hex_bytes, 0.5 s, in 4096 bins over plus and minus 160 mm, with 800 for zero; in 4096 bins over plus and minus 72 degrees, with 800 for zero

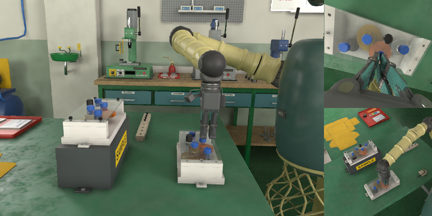R 159 316 910, 0 100 0, 4 0 100, 6. Base. Camera 1271, 0 25 97, 100 -2 0

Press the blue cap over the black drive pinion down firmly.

8D24C779F800800800ED7800800800
